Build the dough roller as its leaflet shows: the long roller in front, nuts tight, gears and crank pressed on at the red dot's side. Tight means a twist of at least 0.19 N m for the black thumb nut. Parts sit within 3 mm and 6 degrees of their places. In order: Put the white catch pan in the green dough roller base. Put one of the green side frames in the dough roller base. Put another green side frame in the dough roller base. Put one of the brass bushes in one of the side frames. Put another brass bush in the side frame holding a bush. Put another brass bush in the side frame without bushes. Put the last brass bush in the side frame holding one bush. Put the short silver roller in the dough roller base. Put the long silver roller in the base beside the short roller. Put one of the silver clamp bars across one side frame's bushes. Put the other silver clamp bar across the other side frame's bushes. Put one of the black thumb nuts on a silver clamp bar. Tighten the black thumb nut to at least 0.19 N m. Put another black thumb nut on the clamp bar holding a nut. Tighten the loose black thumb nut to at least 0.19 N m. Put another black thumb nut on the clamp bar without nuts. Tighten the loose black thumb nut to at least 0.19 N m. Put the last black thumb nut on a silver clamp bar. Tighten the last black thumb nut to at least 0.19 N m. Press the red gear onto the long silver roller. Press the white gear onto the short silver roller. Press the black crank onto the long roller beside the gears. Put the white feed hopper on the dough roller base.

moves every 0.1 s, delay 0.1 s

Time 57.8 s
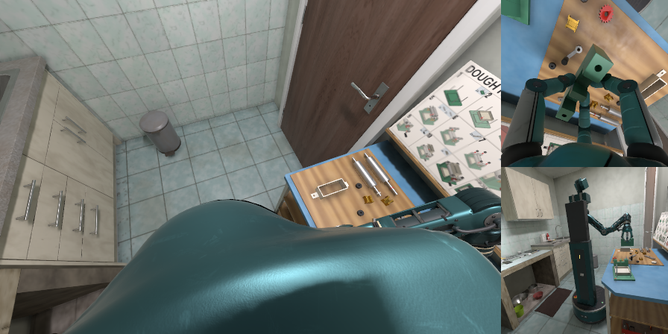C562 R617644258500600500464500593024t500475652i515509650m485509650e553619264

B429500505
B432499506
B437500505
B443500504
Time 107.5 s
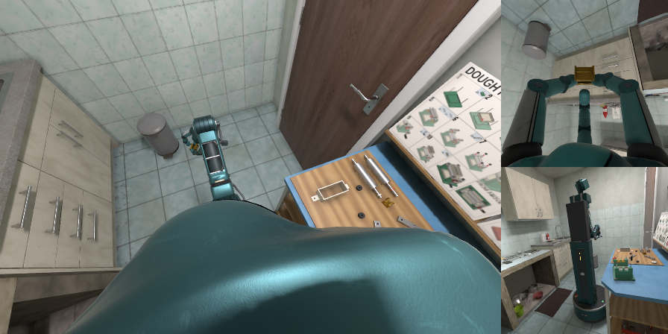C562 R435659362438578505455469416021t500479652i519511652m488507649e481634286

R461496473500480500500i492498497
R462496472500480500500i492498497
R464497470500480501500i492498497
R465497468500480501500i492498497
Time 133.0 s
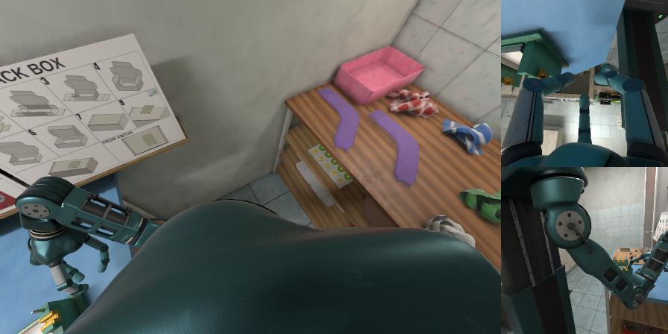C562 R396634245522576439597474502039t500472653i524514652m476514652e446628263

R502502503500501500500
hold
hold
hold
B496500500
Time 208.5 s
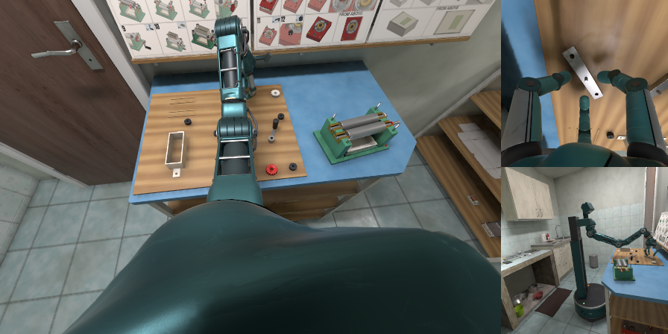C562 R491622399501600499468499405048t500467652i528516652m472516653e489594324

R500508500
hold
hold
Rt500502500i498499500m503498500
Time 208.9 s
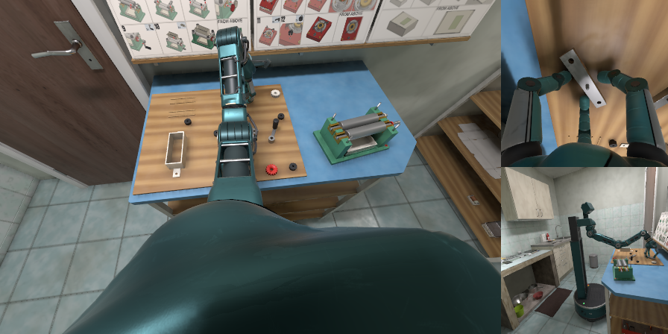C562 R491626399501600499468500405048t500467652i528516652m472516653e489596323

Rt500508500i493496500m508495500
Rt500511500i490494500m511494500
Rt500512500i490494500m511494500
Rt500507500i495497500m506497499
Rt500505500i500500499m500500499
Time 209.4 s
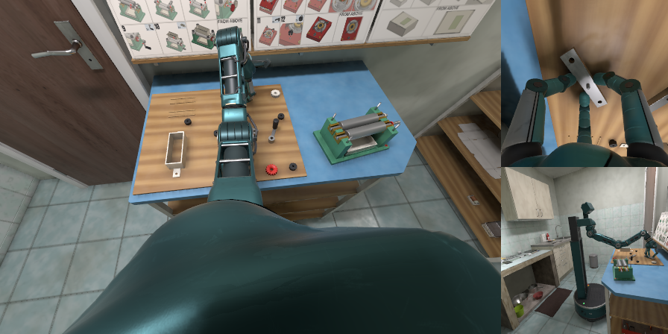C562 R491626400501600500468500405029t500478653i521512654m481511654e489596323

Rt500503499i494497498m505497498
Rt500505497i490494496m509495496
Rt500507496i487493495m511493495
Rt500506497
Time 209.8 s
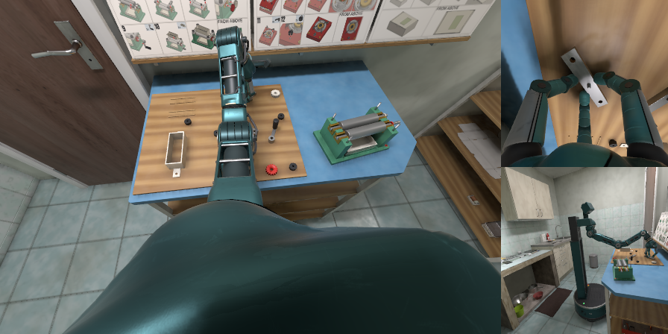C562 R491626399501600499468500405026t500480653i522512653m483510653e489596323

hold
hold
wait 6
R500497500
R500493500
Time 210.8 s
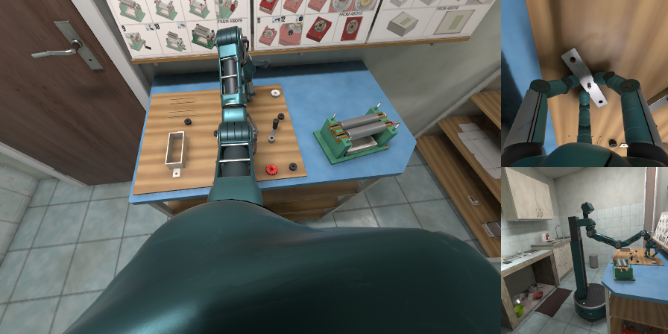C562 R491626399501600499468500405024t500482651i522512653m485509652e489596323

R500487501
R500483500
R500484500
R500488500
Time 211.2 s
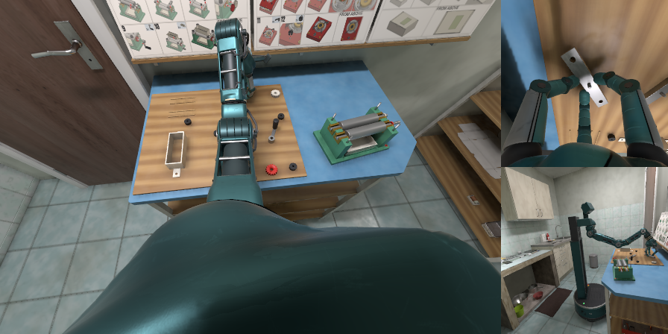C562 R491621400501600500468500405024t500482651i522513654m485509652e489593324

hold
R500498500
hold
hold
R500498500
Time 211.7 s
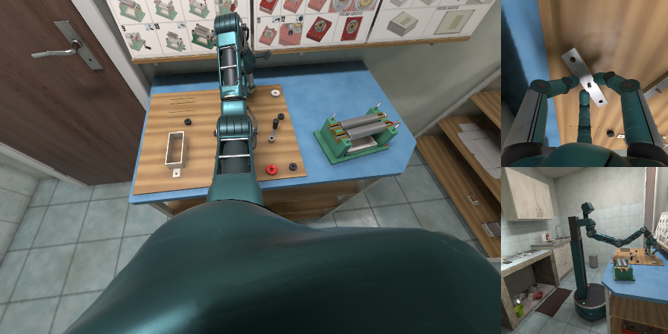C562 R491619400501600499468500405024t500482651i522513654m485509652e489592325

R500492500e500493500
R500483499e500485500
R500475500e500478500
R500475500e500477501
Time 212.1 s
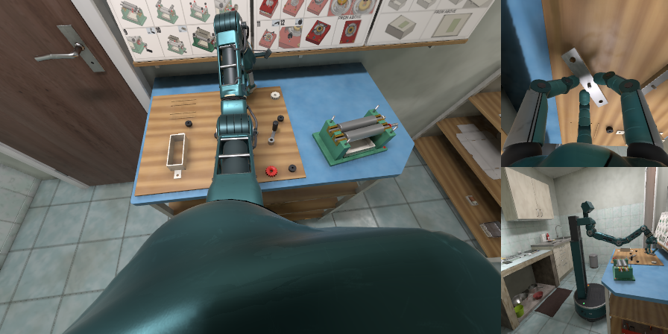C562 R491617400501600500468500405024t500482651i522513654m485509652e489591325

R500478500e500479500
R500480500e500481500
R500482500e500482500
R500483499e500483499
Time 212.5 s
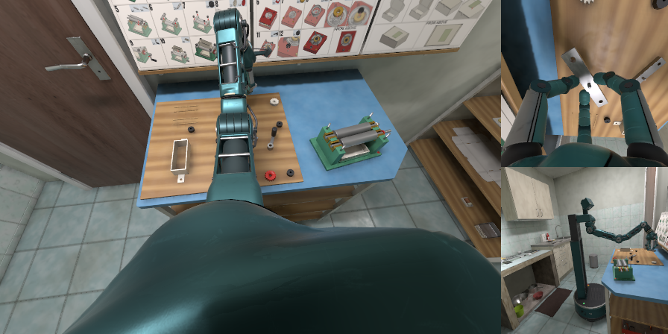C562 R491616400501600500468500405024t500482651i522513654m485509652e489591325

R500483499e500482499
R500485500e500483498
hold
hold
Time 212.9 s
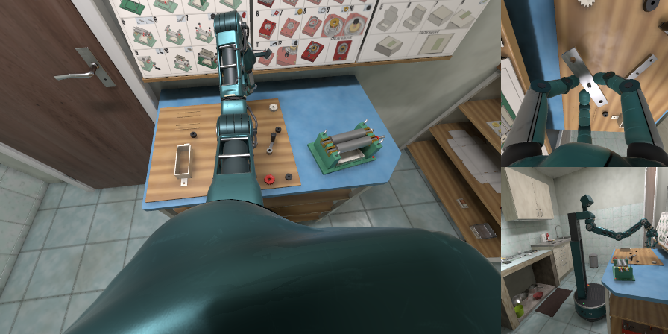C562 R491618400501600500468500405024t500482651i522513654m485509652e489592325

hold
hold
hold
B500500499
B500500492
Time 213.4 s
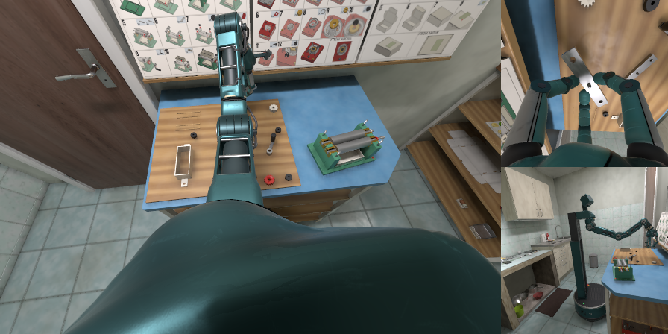C562 R491618400501600499468500405024t500482651i522513654m485509652e489592325

B500500478
B500500461
R502500500 B500500447
R503500500500501501500 B500500437
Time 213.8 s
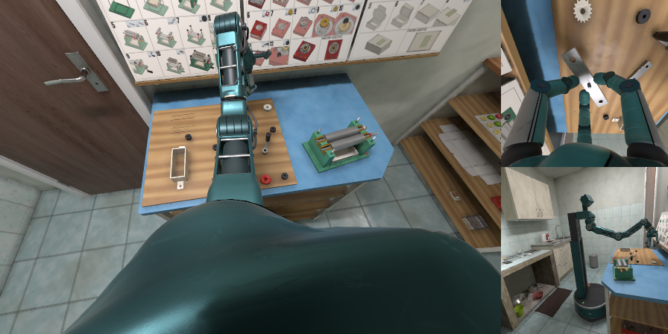C562 R491618400501600500468500405024t500482651i522513654m485509652e491592325

B500500429
R501499499 B500500425
B500500423
B500500425
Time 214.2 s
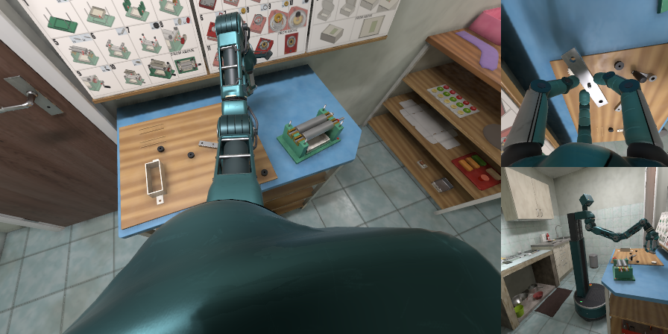C562 R492618400500600499467500406024t500482651i522513654m485509652e489592325

B500500430
B500500439
B500500451
R498499500 B500500464
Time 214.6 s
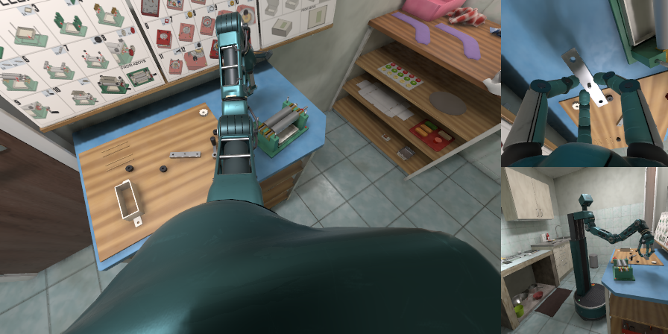C562 R492618399500600499467499406024t500482651i522513654m485509652e489592325

B500500480
R498499500
R498500500500499499500
hold
